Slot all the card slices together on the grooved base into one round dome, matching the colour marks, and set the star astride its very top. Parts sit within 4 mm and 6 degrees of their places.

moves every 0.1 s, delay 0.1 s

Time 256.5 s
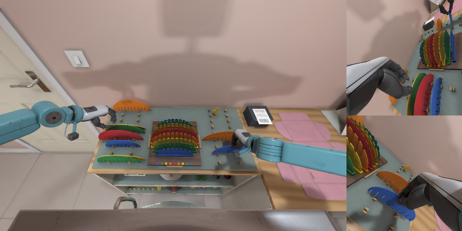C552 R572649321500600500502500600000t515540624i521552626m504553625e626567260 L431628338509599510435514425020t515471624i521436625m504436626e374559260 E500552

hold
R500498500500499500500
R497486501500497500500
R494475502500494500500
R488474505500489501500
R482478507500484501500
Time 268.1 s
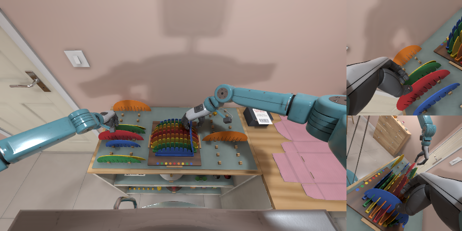C552 R524638340500600500400500501029t514525624i521569626m504569625e594563296 L429645344500600500499500400016t515468625i521438626m504437625e384575265 E500552

R500517500
R500515501
R500509500
hold
hold
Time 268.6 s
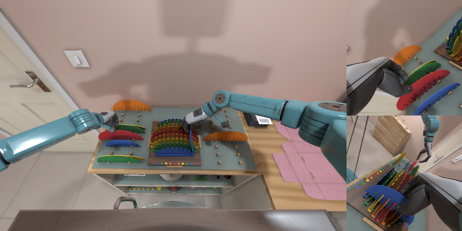C552 R524645340500600500400500502029t514525624i521569626m504569625e592567295 L429645344500600500499500400016t515468625i521438626m504437625e384575265 E500552

hold
Rt501504500i500496500m500497500
Rt501506500i500494500m500495500
Ri500494500m500495500
Rt500505500i500494500m500495500
Rt500504500i500494500m500495500
Rt500504500i500494500m500495500
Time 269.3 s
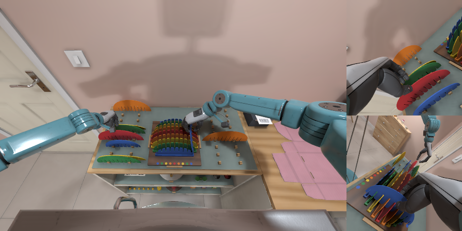C552 R524645340500600500400500502018t515530624i521563626m504563625e592567295 L429645344500600500499500400016t515468625i521438626m504437625e384575265 E500552

Rt500504500i500493500m500495500
Rt500504500i500493500m500494500
Rt500504500i500493500m500494500
Rt500504500m500494500
Rt500505500m500495500
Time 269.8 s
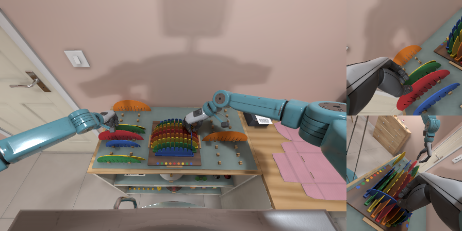C552 R524645340500600500400500502003t516536624i521553626m504555626e592567295 L429645344500600500499500400016t515468625i521438626m504437625e384575265 E500552

Rt500505500
Rt500505500
Rt500504499i500496499m500498499
Rt500506498i500495498
Rt500502499i500497499m500499499
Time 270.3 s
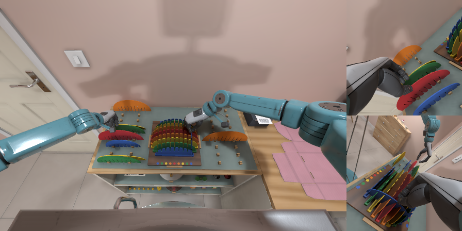C552 R524645340500600500400500502000t515541625i521552626m504550626e592567295 L429645344500600500499500400016t515468625i521438626m504437625e384575265 E500552

hold
hold
Rt501504499
Ri500499499
hold
hold
Rt500503499i500501500
Ri500501500
Rt500503499
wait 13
Rt500503498
hold
hold
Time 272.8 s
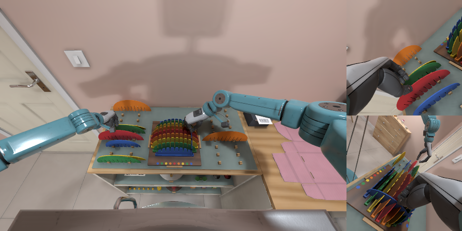C552 R524645340500600500400500502000t514539624i521549625m504549625e592567295 L429645344500600500499500400016t515468625i521438626m504437625e384575265 E500552

R511493500501505501500t501504499 Lt500501500i500499500m500499500
R522486499501511502500e528486491
R533481498501515502500
R537480496501517503500
R539481496501519503500
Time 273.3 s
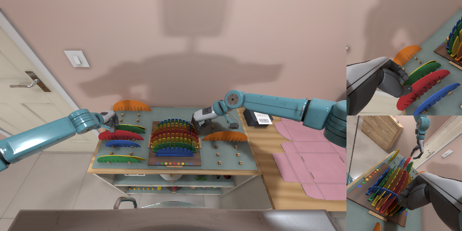C552 R534639340498600502402497518000t514539624i521548625m504549625e602563291 L429645345500600500499500400018t515469625i521437626m504436625e384575265 E500552

R539482497501519503500
R540484497501519503500
R540487497501519503500e528483473
R539490496501519503500
R539492497501518503500t500504499
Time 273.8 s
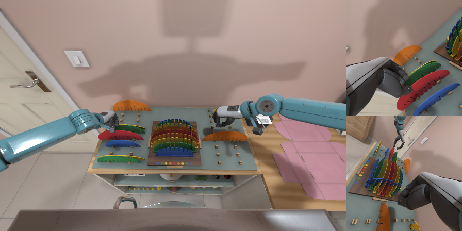C552 R555630338493600506415491551000t514539624i521548625m504549625e620554277 L429645345500600500499500400018t515469625i521437626m504436625e384576265 E500552

R539495497501518502500
R538497497501518502500
R532498497501515502500i501502500
R523500498501511502500i501502500
R512500499500506501500i501502500
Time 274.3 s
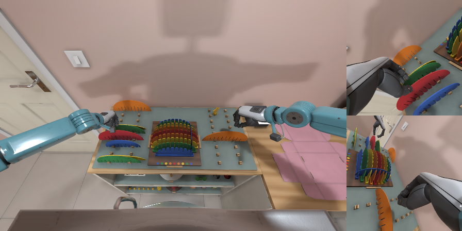C552 R574628337491599510434487574000t514539624i521548625m504549625e629550263 L429645345500600500499500400018t515469625i521437626m504436625e384575265 E500552

R504500500500502500500i500502500
Ri500502500
Ri500502500
L500501500t500496500i500504500m500503500
Rt500503498 L500507500t500494500i500506500m500505500
L500514500500501501500i500506500m500505500
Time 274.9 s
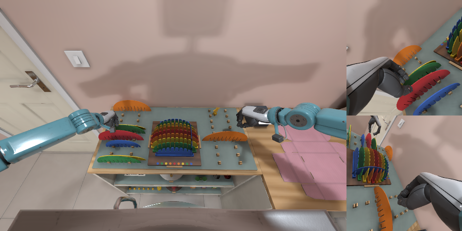C552 R576628336491599511437486577000t514539624i521548625m504549625e630549261 L429646345500600500499500400017t515469625i521437626m504437625e384576265 E500552

L500517499t500495500i500506500m500505500
L500516499t500495500i500506500m500505500
L500510500t500495500i500506500m500505500
Lt500495500i500505500m500505500
Lt500498499i500503499m500501500
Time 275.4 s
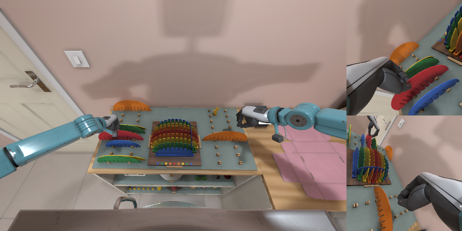C552 R576628336491599511437486577000t514539623i521548625m504549625e630549261 L429653344499600500498500400001t515461625i521446626m504445625e387579265 E500552

Lt500494498i500505498m500501499
Lt501490496i499507497m500501498
Lt501486495i499506497m500502498
hold
Ri500502500 Lt501488496i500505498
L500498500m500501500
L500489500
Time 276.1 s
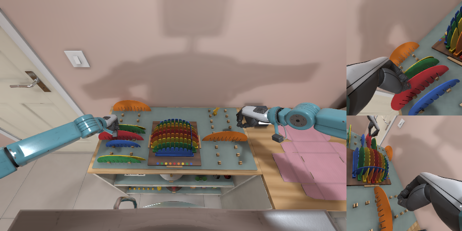C552 R576628336491599511437486577000t514539623i521548625m504549625e630549261 L429653345499600500498500400000t515461625i521449626m504447624e387579265 E500552

L500480500499500499500
L499477500
L500479500
Rt501504499 L500487500500499500500
hold
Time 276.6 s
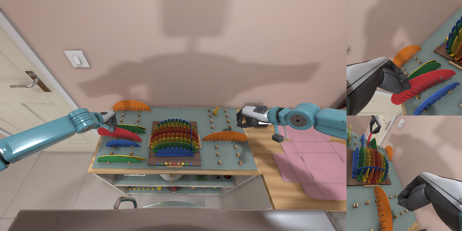C552 R576628336491599511437486577000t514539623i521548625m504549625e630549261 L429644344500600499498499400000t515461625i521450625m504446625e384575265 E500552

L500500500500500500500
hold
L501498500
L504486500500502500500
L510473499500506500500t503488496i499503498m500503498
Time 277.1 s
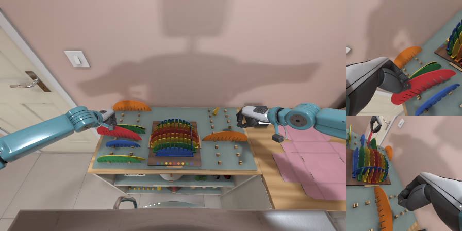C552 R576628336491599511437486577000t514539623i521548625m504549625e630549261 L429642344500600499499499400000t515461625i521450625m504446625e384574265 E500552

L521469499500511500500
L530471498501516500500
L536474498501519500500
L536475498500520500500e504491515
L536476498500520500500e506491517
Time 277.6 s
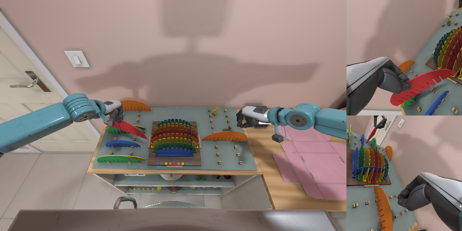C552 R576628336491599511437486577000t514539623i521548625m504549625e630549261 L443627344500600501473501404000t515461625i520450625m504447624e383570269 E500552

L536477498500519499500
L536480498500519499500
L536483498501519500500
Ri501502500 L535486498501519500500
Ri501502500 L535489498500520500500
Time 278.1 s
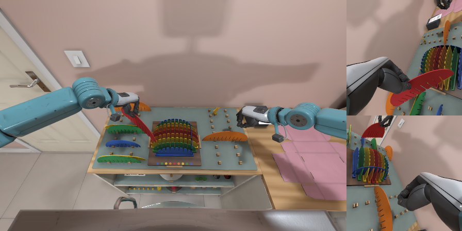C552 R576628336491599511437486577000t514539623i521548625m504549625e630549261 L462616343500600502441502419000t515461625i520450625m504447624e388567278 E500552

L535493498500520500500
Ri500502500 L536496498501519499500
Ri500502500 L536500498501519499500
Ri500502500 L535503498501519500500
L535505499501519500500
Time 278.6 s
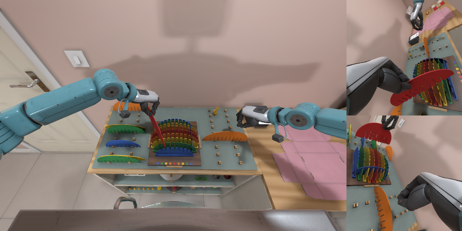C552 R576628336491599511437486577000t514539623i521548625m504549625e631549261 L481614341501600502416502445000t515461625i520450625m504447624e398568287 E500552

L536506498500519500500
L536507498500519500500e529500516
L534506498501519499500
L528505499501516499500
L521504499501511500500
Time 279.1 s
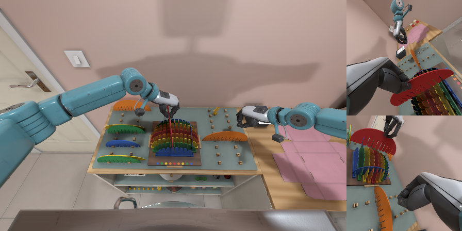C552 R576628336491599511437486577000t514539623i521548625m504549625e630549261 L499617340503600503403503477000t515461625i520450625m504447624e413568296 E500552

L511502499500506500500
L504501499500502500500
Rt500503499
hold
hold
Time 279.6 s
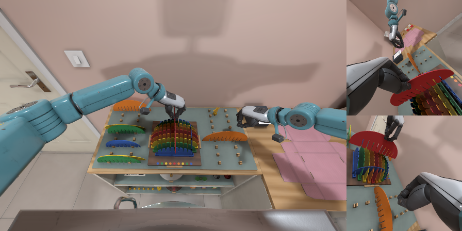C552 R576628336491599511437486577000t514539623i521548625m504549625e631549261 L504618340503600503401503485000t515461625i520450625m504447624e419569298 E500552

hold
L499500501
hold
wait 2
L500499501498502501500
L501499501497503501500
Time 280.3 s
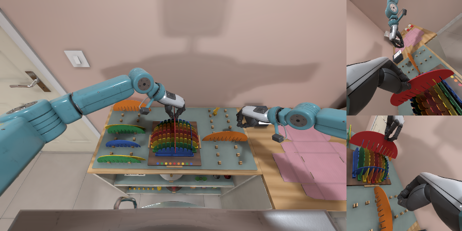C552 R576628336491599511437486577000t514539623i521548625m504549625e630549261 L503618340503600503401503485000t515461625i520450625m504447624e419569298 E500552

hold
L501500500499501500500t503487496i500502499m500503499
hold
hold
L499508500
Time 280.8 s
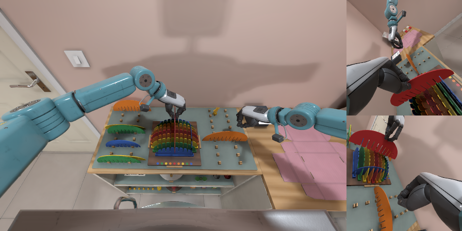C552 R576628336491599511437486577000t514539623i521548625m504549625e630549261 L504618341502600500401502488000t515461625i521450626m504447624e421569299 E500552

Ri500502500 L499516500
Rt501504499 L500519499
L500518500
L500519500
L500519500501500500500
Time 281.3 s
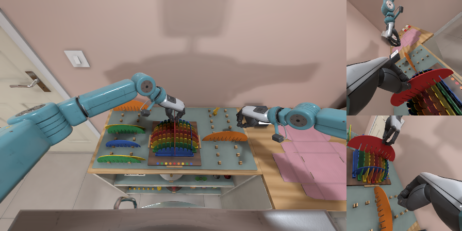C552 R576628336491599511437486577000t514539624i521548625m504549625e630549261 L504625340502600499401502488000t515461625i521449626m504447625e422572297 E500552

L500520500
L500520500
L500519500
L500519499
L500517500
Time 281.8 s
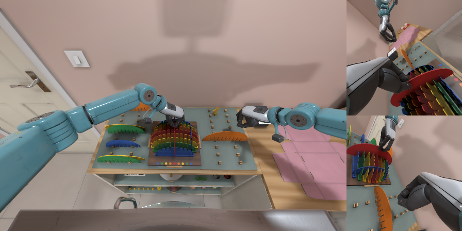C552 R576628336491599511437486577000t514539624i521548625m504549625e630549261 L504635340502600500401502488000t515461625i521449626m504447625e424577295 E500552

L500516500m501504498
L500509500
hold
Rt500503499i501502500
Ri501502500 L500500500
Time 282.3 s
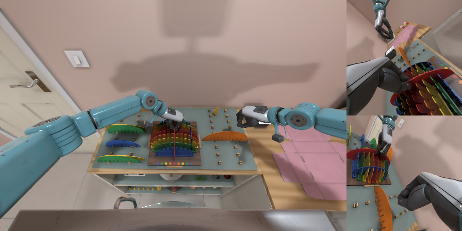C552 R576628336491599511437486577000t514539624i521548625m504549625e630549261 L504641340502600500401502488000t515461625i521449626m504447624e426579294 E500552

hold
R500501500500501500500i501504501 Lt502490497i500502499m500503498
R500505501499505500500t501500500i501508502m500503500 Lt501497499i500501500m500501499
R498509503498510499500t500494500i500507500m500508500 Lt500501500i500499500m500499500
R497513504497514499500t500489500i501512500m500512500 Lt500501500i500498501
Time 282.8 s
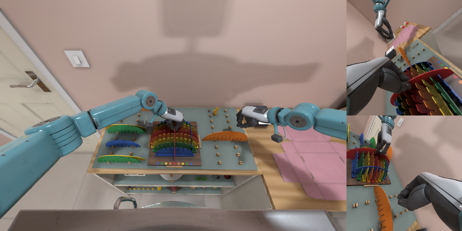C552 R576629337492599511439486578000t514539624i522549625m504550625e630550261 L504641340502600500401502488000t515461625i521449626m504447624e426579294 E500552

R497515506497517499500i500514501m500511501 Lt500502499i500498500m500498500
R497516506497518499500t501494501i500511501 L500498500i500494501m500497500
R497515506497519499500i499506500 L499495500t500505499i500496499m500494500
R497515507497519498500i499501499 L494487500500499500500t501510500i500482500m500489501e490492502
R497516507497519498500t500501500 L487481500500497499500t501508500i500485500m500492501e480490501
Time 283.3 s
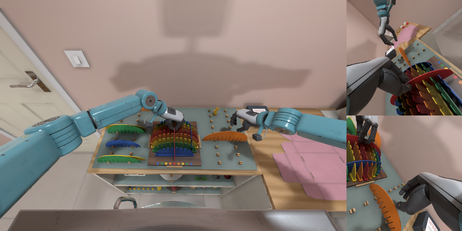C552 R574637339496600506465493593020t514529624i522564626m504563625e627559263 L503641340502600500401502488004t515465624i521447626m504443624e426579294 E500552

R497516506497518499500t500501500e488515512 L471484500500492498500t500504500i500490500m500496501
R497515505497517499500t500502500i500499500 L457490498501488498500
R497512505497515499500 L450493498501486498500t500499500
R498510503498511499500 L449495498501485498500i501501500
R499505502499506499500 L449495498501485498500
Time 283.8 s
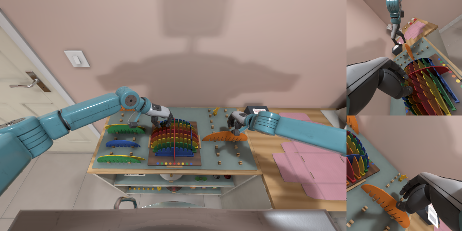C552 R573644342500600501496499600018t515530624i521564626m504563626e621566269 L487633340504600502404505472021t515472624i521435626m504436625e408575289 E500552

L449496498501485498500
L449495498501485498500
R500500500 L448495498501485498500
L449495498501486498500e470484472
L449496498501486498500e473483473
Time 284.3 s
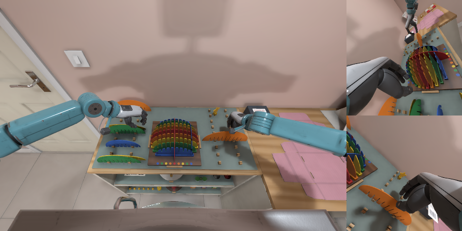C552 R573646343500600500502500600017t515531624i521563626m504563626e620568270 L460631339507600506416509447021t515471624i522435626m504436625e387571274 E500552

L450496498501485498500e476483473
L452496498501486498500
L460496499501488498500
L471497499500491499500
L484499500
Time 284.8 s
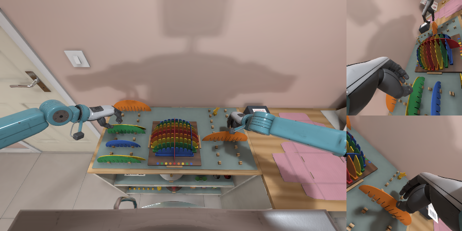C552 R573646343501600500502500600017t515531624i521563626m504563626e620568270 L434628338509599510432514428021t515471624i522435626m504436625e375563260 E500552

L495500500500499500500
hold
hold
R500507500t500503500i500497500m500497500
R500514500t500505500i500494500m500495500
